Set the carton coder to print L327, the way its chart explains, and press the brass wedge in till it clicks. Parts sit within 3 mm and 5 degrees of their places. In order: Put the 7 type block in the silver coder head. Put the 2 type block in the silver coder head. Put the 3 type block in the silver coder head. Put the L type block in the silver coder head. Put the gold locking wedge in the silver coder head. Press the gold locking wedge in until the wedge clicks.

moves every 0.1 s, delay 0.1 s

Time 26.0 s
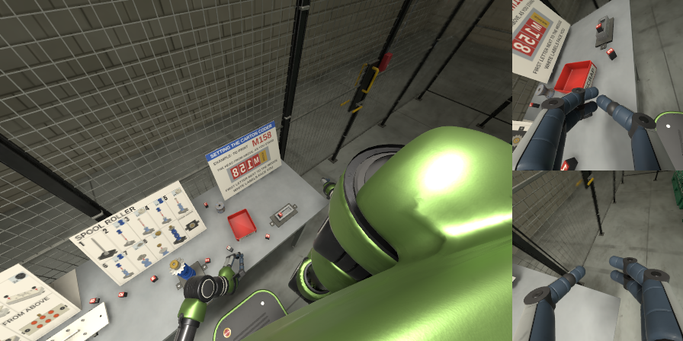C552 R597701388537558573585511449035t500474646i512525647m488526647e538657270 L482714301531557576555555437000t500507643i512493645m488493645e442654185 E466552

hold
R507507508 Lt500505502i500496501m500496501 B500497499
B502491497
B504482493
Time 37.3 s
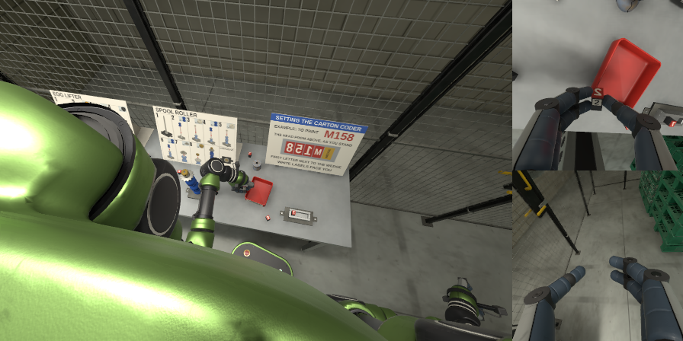C563 R686698228581558505498511401035t500474646i512525647m488526647e556653221 L490712338523597508597478493012t500514645i512485646m488485646e451651249 E526563

L568500514533515489500
L569501509534515491500
L569502503534514492500
L569504499535513493500
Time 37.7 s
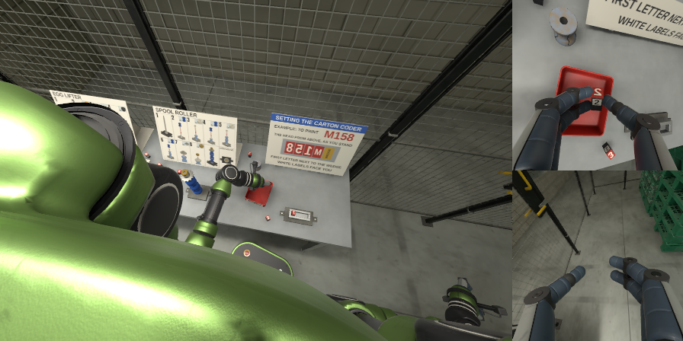C563 R686698228581558505498511401035t500474646i512525647m488526647e556653221 L508712342534589532593474472012t500514645i512485646m488485646e447651249 E526563

L569508495535512494500
L568513493535512495500
L559525492535511496500
L547536492534509497500
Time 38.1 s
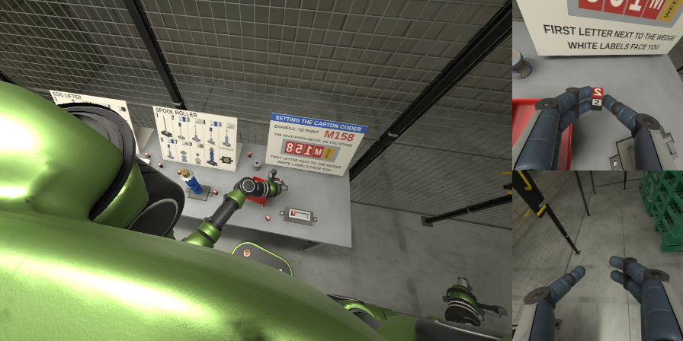C563 R686698228581558505498511401035t500474646i512525647m488526647e556653221 L530713343545570555586482452012t500514645i512485646m488485646e442651253 E526563

L530544493527507498500
L515545496520504500500
L505537498
L500527499t500494497i500505498m500505498
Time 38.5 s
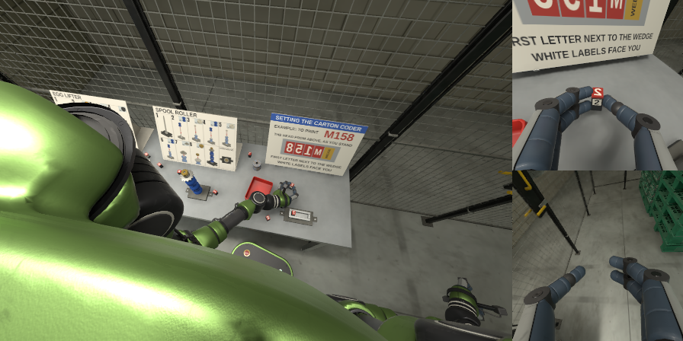C563 R685698228581558505498511401035t500474646i512525647m488526647e555653221 L543726341552548571581498441012t500514645i512485646m488485646e446653263 E526563

Lt500498499i500502499m500502499
L498507499501500500500t500501500i500499500m500499500
Lt500502500i500498500m500498500
Lt500503500i500497500m500497500
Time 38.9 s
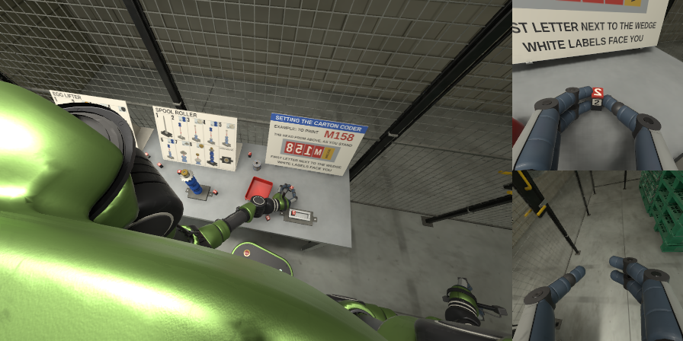C563 R685698228581558505498511401035t500474646i512525647m488526647e555653221 L543730341552546572581500441013t500515645i512484646m488485647e448653265 E526563

Lt500504500i500496500m500496500
Lt500510500i500491500m500492500
Li500493500
hold
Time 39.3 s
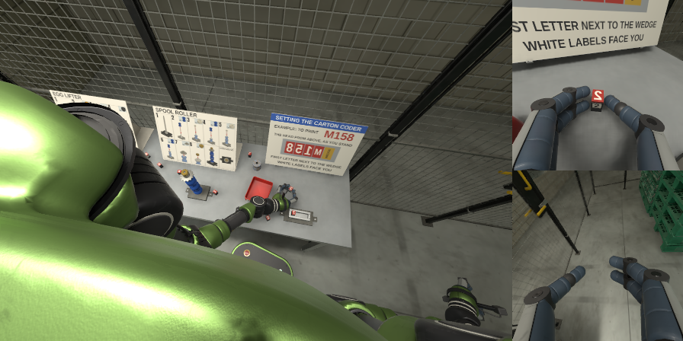C563 R686698228581558505498511401035t500474646i512525647m488526647e556653221 L542731341552546572581500441027t500522645i512478646m488479647e448653265 E526563

Lm500497500
hold
hold
L499494500
L500489500500501500500
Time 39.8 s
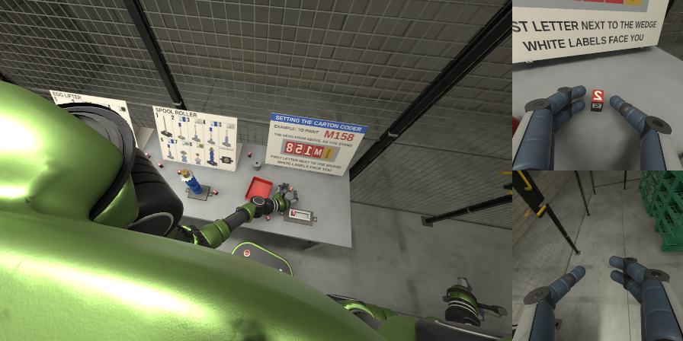C563 R685698228581558505498511401035t500474646i512525647m488526647e556653221 L543731341552546572581500441034t500526645i512475646m488475647e448653265 E526563

L500485500500504503500
L500484500501509507500
L499486500502518513500
L499489501502526518500
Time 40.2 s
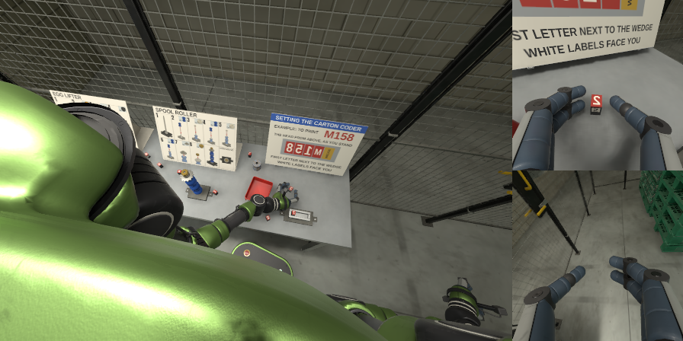C563 R686698228581558505498511401035t500474646i512525647m488526647e556653221 L543727341554547569578503437034t500526645i512475646m488475647e447653263 E526563

L497492502502532522500
L496493503502535524500
L495494504502538524500
L495494504502539522500
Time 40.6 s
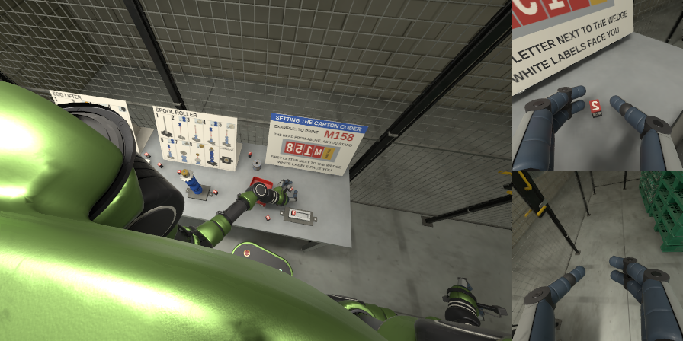C563 R686698228581558505498511401035t500474646i512525647m488526647e556653221 L544724341563556554555517419034t500526645i512475646m488475647e449653265 E526563

L496493504503541518500
L497493503503542515500
L498493502503543511500
L499492502503544508500
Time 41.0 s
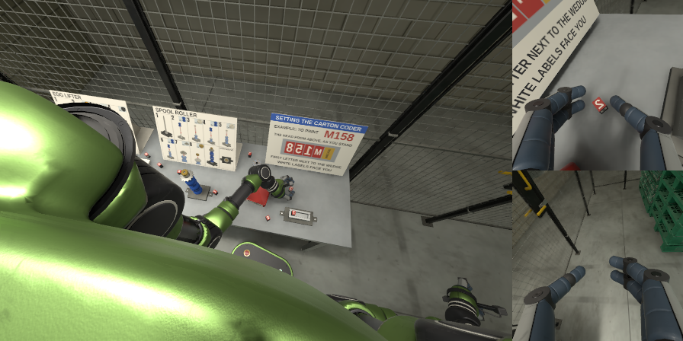C563 R685698228581558505498511401035t500474646i512525647m488526647e555653221 L542723341567568529513528405034t500526645i512475646m488475647e457653274 E526563

L499492502503545504500
L500492502503545501500
L500493502502545498500
L500494502501543496500
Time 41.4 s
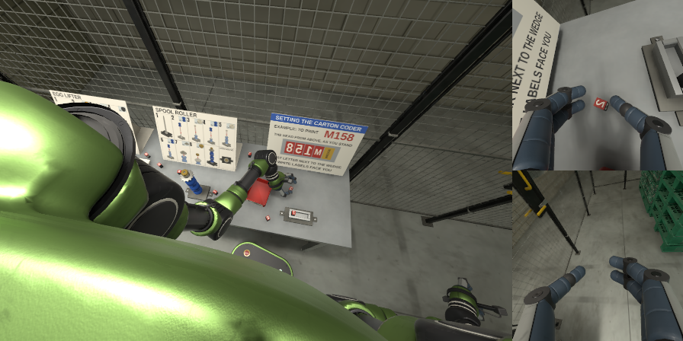C563 R685698228581558505498511401035t500474646i512525647m488526647e555653221 L542721342569572500468531411034t500526645i512475646m488475647e465651287 E526563

L500495502500539494500
L500498502499533494500
L500501501499524495500
L499504500499516496500
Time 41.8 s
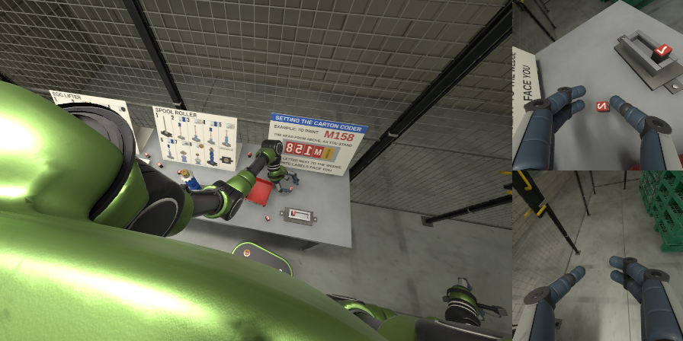C563 R685698228581558505498511401035t500474646i512525647m488526647e555653221 L542720342567569471435535432034t500526645i512475646m488475647e473646301 E526563

L499504499500509498500
L499503499500505499500
hold
hold
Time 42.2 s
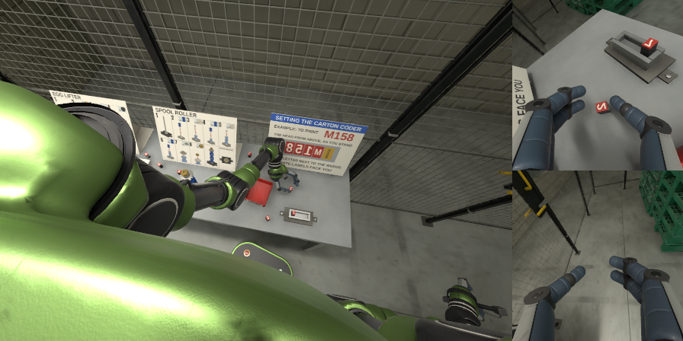C563 R685698228581558505498511401035t500474646i512525647m488526647e555653221 L542721341564566461427536442034t500526645i512475646m488475647e477643306 E526563

hold
hold
L499502499
L498506499
L498511499
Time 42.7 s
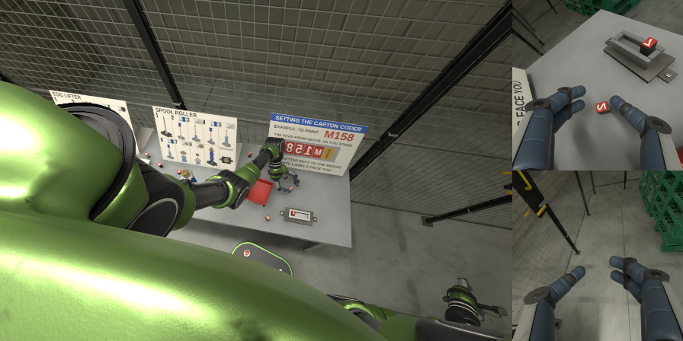C563 R685698228581558505498511401035t500474646i512525647m488526647e555653221 L543722341564566461427536442034t500526645i512475646m488475647e477642307 E526563

L498515499t500496500i500504500m500504500
L499517500t500497500i500502500m500502500
L499516499i500503500m500503500
Lt500498500
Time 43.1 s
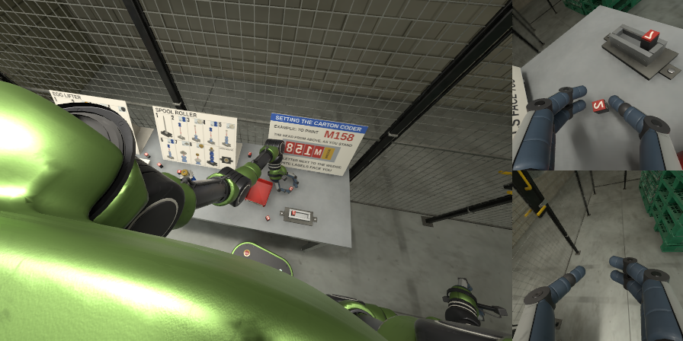C563 R685698228581558505498511401035t500474646i512525647m488526647e555653221 L542726341564566461427536442029t500524645i512477646m488477647e479640310 E526563

Lt500495499i500504499m500504499
Lt500498500i500501500m500501500
Lt500497500i500503500m500504500
Lt500497501i500509501m500510501
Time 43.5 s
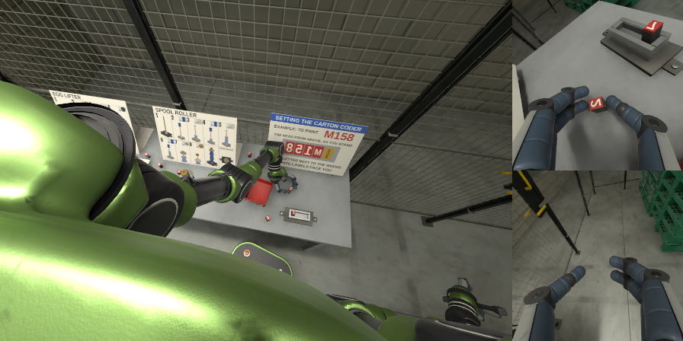C563 R685698228581558505498511401035t500474646i512525647m488526647e555653221 L542728341564566461427536442024t500520645i512480646m488479646e480640311 E526563

Lt500496500
L499500500500501500500t500496500i500505500m500505500
Lt500498499i500501499m500502499
Lt500496498i500502498m500504497
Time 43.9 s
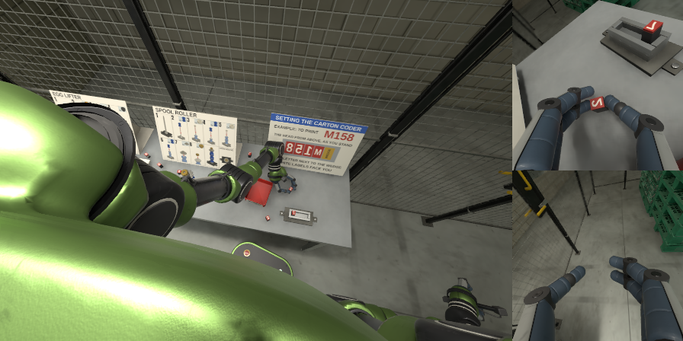C563 R685698228581558505498511401035t500474646i512525647m488526647e555653221 L542728341564566461427536442015t500518646i512487647m488485648e480640311 E526563

Lt500495498m500506497
Li500503499m500506498
hold
Li500501500
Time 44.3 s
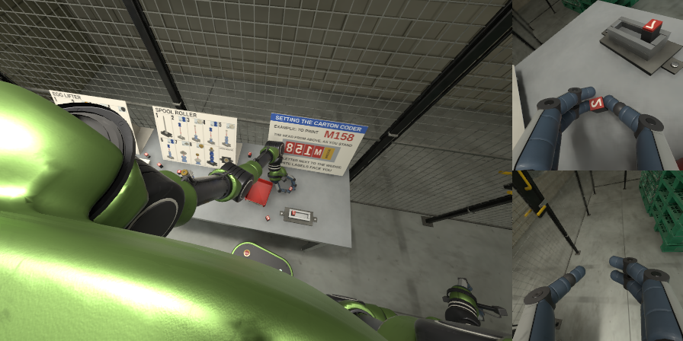C563 R685698228581558505498511401035t500474646i512525647m488526647e555653221 L542728341564566460426536443012t500517645i512489645m488485647e480639312 E526563

hold
hold
L499494499
L499488499
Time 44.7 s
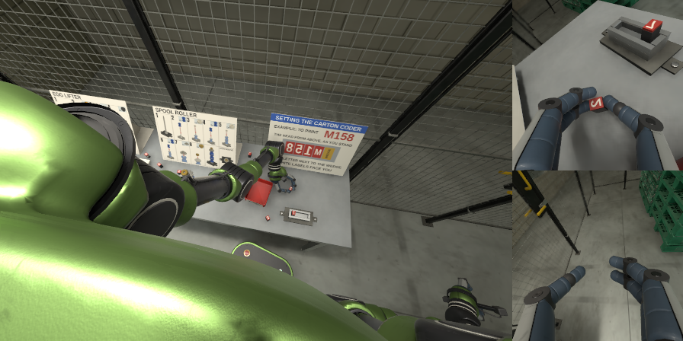C563 R685698228581558505498511401035t500474646i512525647m488526647e555653221 L542728341564566460426536443012t500516645i512490645m488485647e480639312 E526563

L499483499
L499481498501499499500
L499477497502496497500
L499473493504492494500
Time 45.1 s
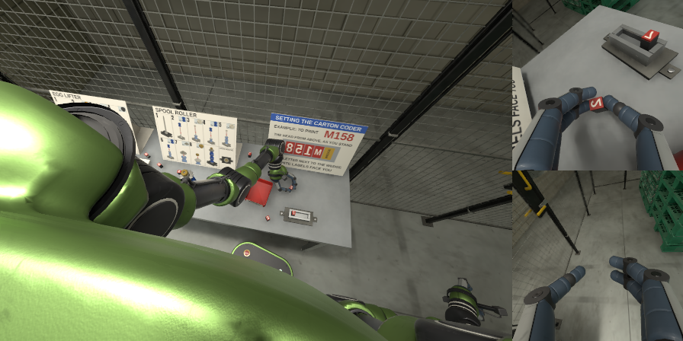C563 R685698228581558505498511401035t500474646i512525647m488526647e555653221 L543724341564566461427537443012t500516645i512490645m488485647e478641309 E526563

L501468479504485491500
L503467461504479489500
L506473441502475489500
L509482428499474491500
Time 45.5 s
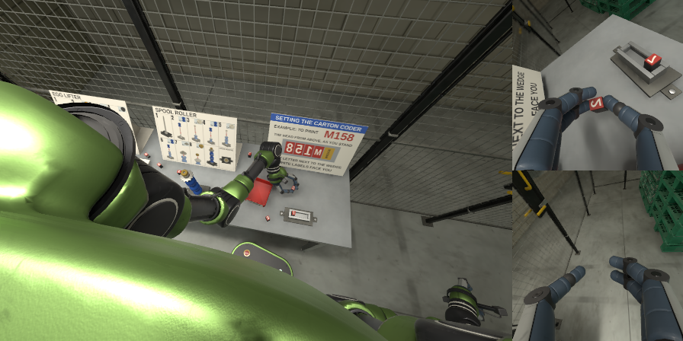C563 R685698228581558505498511401035t500474646i512525647m488526647e555653220 L544715335574563475439545434012t500516645i512490645m488485647e469649294 E526563

L509491427496477497500
L509498434494480503500
L507503450494486507500
L505508465495490508500
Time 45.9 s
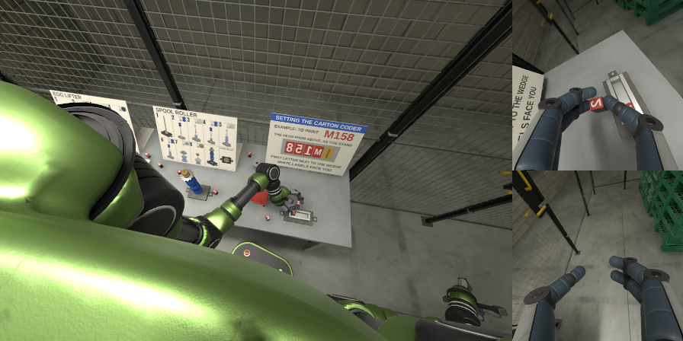C563 R686698229581558505498511401035t500474646i512525647m488526647e556653222 L547712316579561492458544421012t500516645i512490645m488485647e456653272 E526563

L503513479496494506500
L501516488
L500514494
L499509497
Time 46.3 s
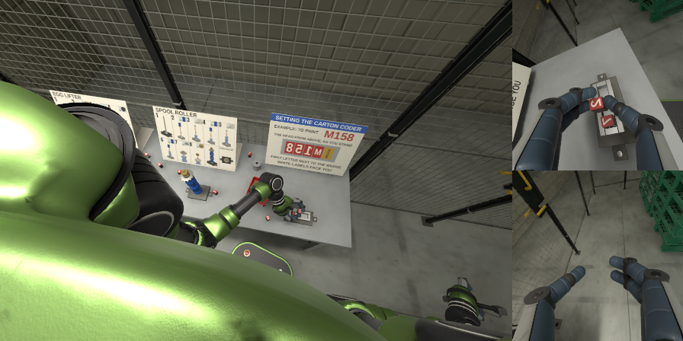C563 R685698228581558505498511401035t500474646i512525647m488526647e555653221 L548716308575565495461538416012t500516645i512490645m488485647e452653268 E526563

hold
hold
hold
hold
L498500499
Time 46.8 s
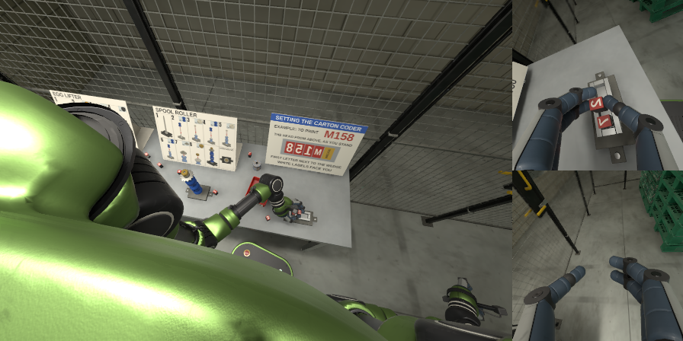C563 R685698228581558505498511401035t500474646i512525647m488526647e555653221 L548718308575566495461538416012t500516645i512490645m488485647e452653268 E526563

L496502499
L495504499501500500500
L494505499
L494505499
L495505499
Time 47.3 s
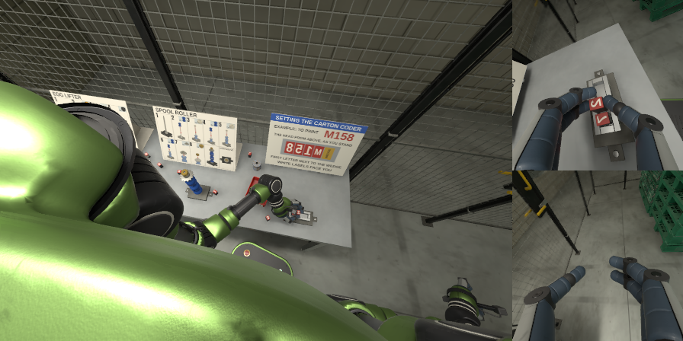C563 R685698228581558505498511401035t500474646i512525647m488526647e555653221 L547719308575566495461538416012t500516645i512490645m488485647e452653268 E526563

L496506499
L497507500
L497507500
L498507500t500497499m500507497
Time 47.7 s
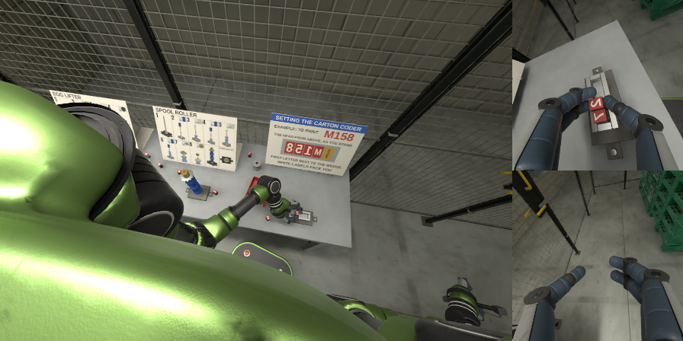C563 R685698228581558505498511401035t500474646i512525647m488526647e555653221 L546721308575566495461539416012t500516645i512490645m488485647e451653268 E526563

L498506499
hold
hold
hold
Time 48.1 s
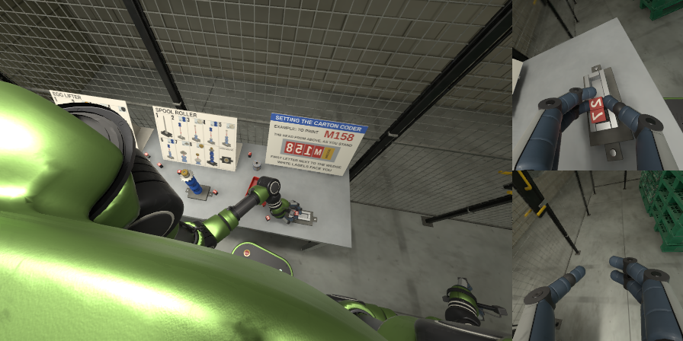C563 R685698228581558505498511401035t500474646i512525647m488526647e555653221 L546723308575565495461539416012t500516645i512490645m488485647e452653268 E526563

L498501499501499500500t500498500m500505499
Lt500499500m500502500
L499500499t500501500i500499500m500499500
L499499500500500500500t500503500i500497500m500499499
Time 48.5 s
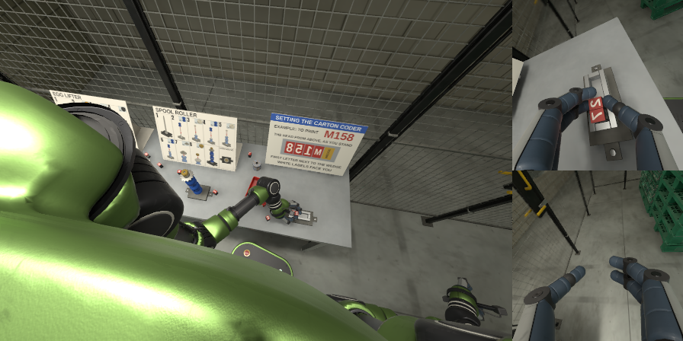C563 R685698228581558505498511401035t500474646i512525647m488526647e555653221 L546723308575565496462539416012t500516645i512490645m488483647e451653268 E526563

L499494500t500505500i500496500m500498499
L499489500t500506500i500495500m500497499
L498483500497498503500t500510501i500489501m500492500
L497479499494494506500t500506501i500490501m500493500
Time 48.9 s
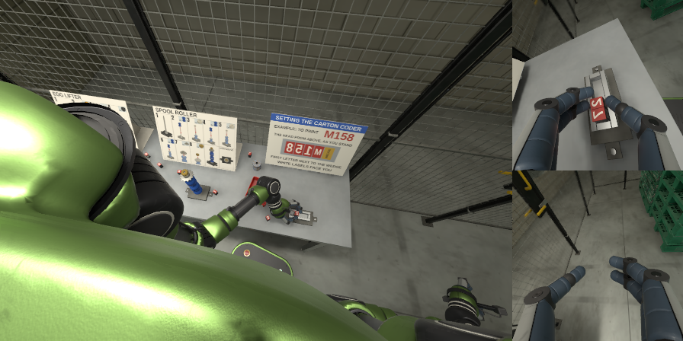C563 R685698228581558505498511401035t500474646i512525647m488526647e555653221 L546721308575566496461539416020t500521644i512485645m488481646e451653267 E526563

L491477498488487513500i500492501
L484477497484481519500
L476480496481476523500
L471485496480473526500
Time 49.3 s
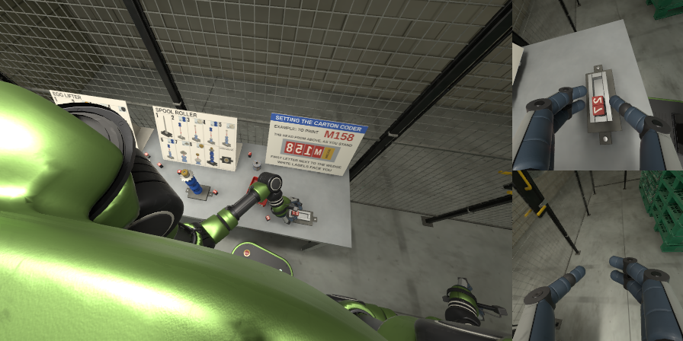C563 R685698228581558505498511401035t500474646i512525647m488526647e555653221 L543715308566575497469524408033t500526645i512476646m488475646e451653267 E526563

L468490495481470526500i500499500
L467493495483468527500
L466496494485467526500
L466497495487466526500
